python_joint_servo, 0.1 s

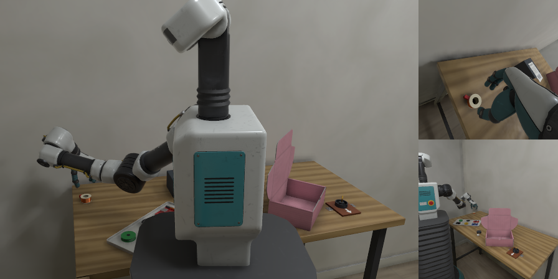R joints 40 32 56 -11 -109 103, 431 -601 882, 0 0 -100, -62 -78 0, 50, tips 15 15 124, 24 79 125, 6 79 125, -10 40 66, -21 39 60. Torso joints 342. Base. Camera 61 730 1510, -6 -95 -32, -100 5 4
arm.servo_j([0.697, 0.562, 0.984, -0.197, -1.899, 1.792])
arm.gripper.move(0.050)
arm.move_thumb(0.015, 0.015, 0.124)
arm.move_index(0.024, 0.079, 0.125)
arm.move_middle(0.006, 0.079, 0.125)
arm.move_ring(-0.010, 0.040, 0.066)
arm.move_little(-0.021, 0.039, 0.060)
torso.move(0.342)
base.move(0.000, 0.000, 0.000)

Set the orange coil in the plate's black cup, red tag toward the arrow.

arm.servo_j([0.693, 0.561, 0.984, -0.196, -1.896, 1.794])
arm.move_thumb(0.015, 0.014, 0.124)
arm.move_index(0.024, 0.080, 0.125)
arm.move_little(-0.022, 0.039, 0.060)
